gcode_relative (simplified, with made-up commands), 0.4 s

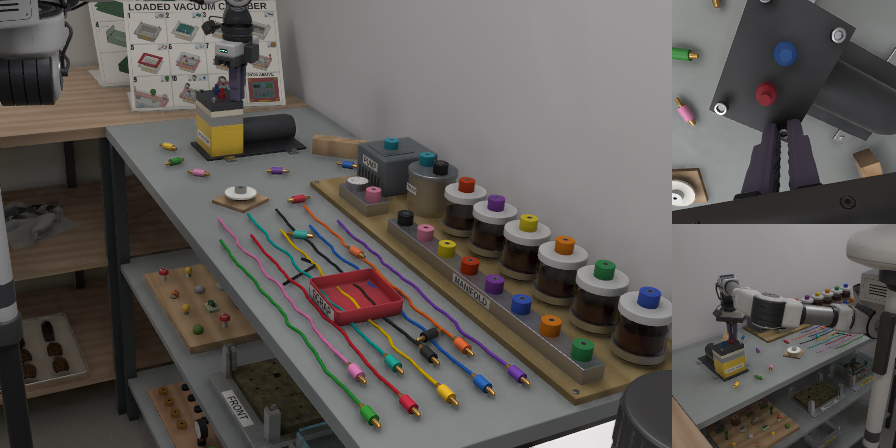R 740 185 141, 0 0 -100, 86 51 0, 9. Base. Camera -174 -1436 680, 54 73 -41, 82 -58 5

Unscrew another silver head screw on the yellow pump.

G91 G1 X0.0 Y0.0 Z0.0 A0.0 B0.0 C8.6 S23.5
